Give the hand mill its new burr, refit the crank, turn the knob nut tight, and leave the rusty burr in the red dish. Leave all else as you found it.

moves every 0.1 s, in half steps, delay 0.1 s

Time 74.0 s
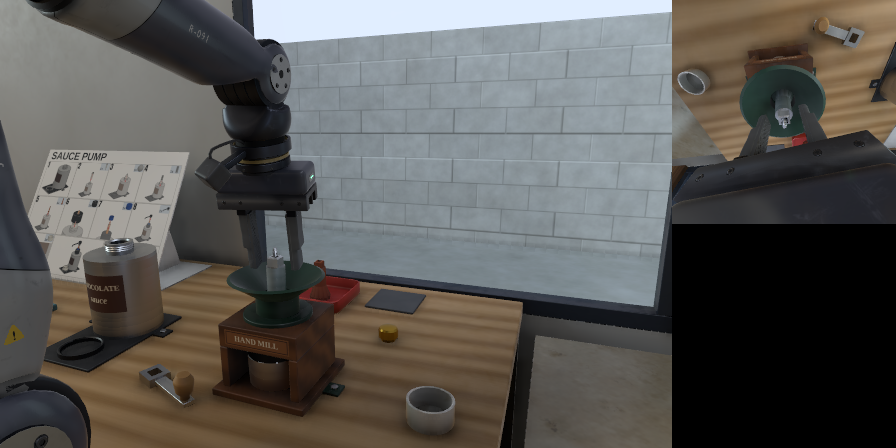C514 R482548400504599517402501521044e446461319

R444456499492468495500
R419496503490458495500
R405528503490452497500
R401552501490450499500
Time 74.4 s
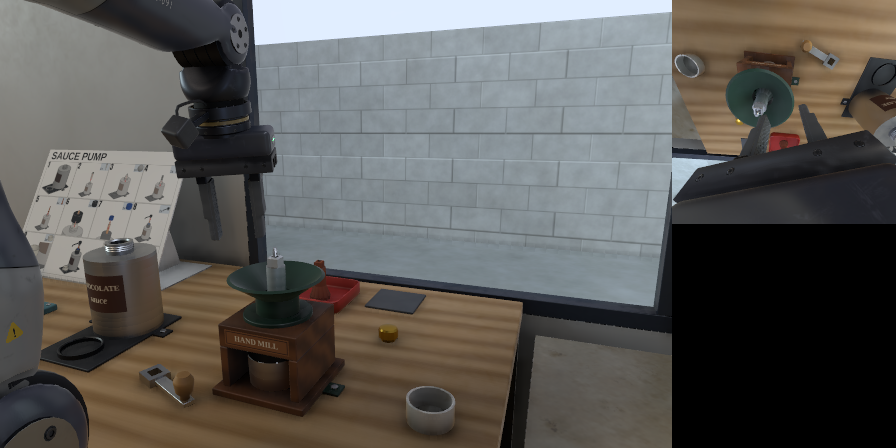C514 R468542400504599512400504495044e444461314

R407564501490450499500
R418574500492450499500
R428582499492450499500
R438592500492448501500
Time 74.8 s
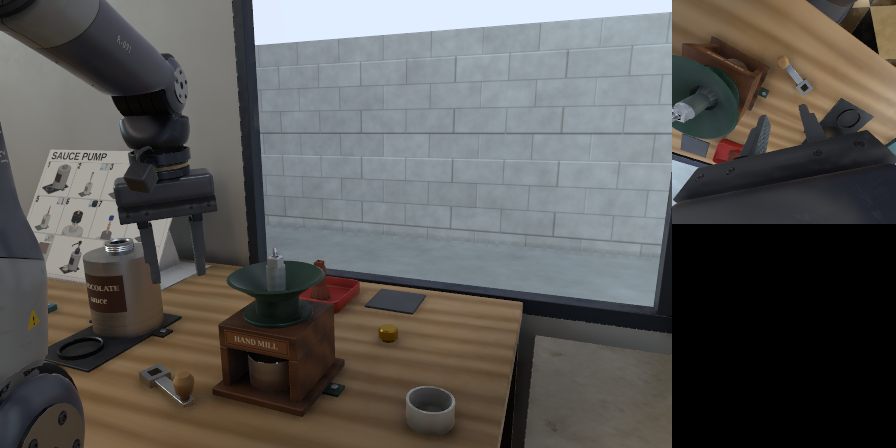C514 R449556400502600506409505458044e444461319

R452594500492452501500
R470584499494460501500
R486566499496468502500
R496536498498484502500
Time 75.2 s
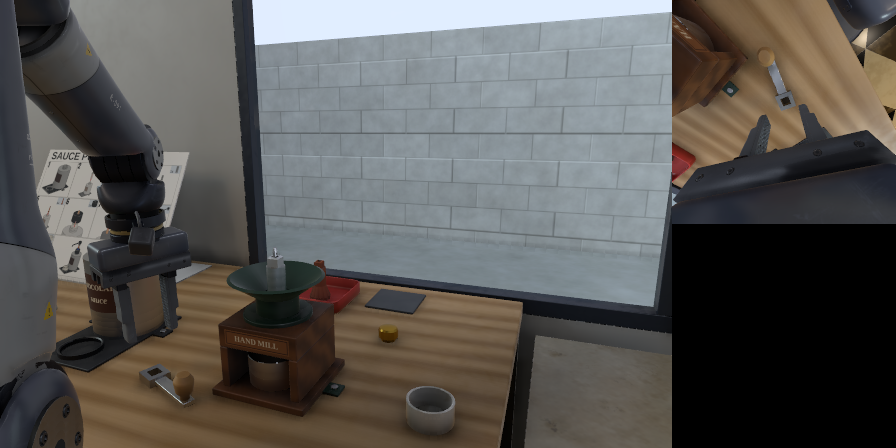C514 R440575400501600501428501431044e443463333

R500510498500496502500
hold
hold
R500528500500500500500
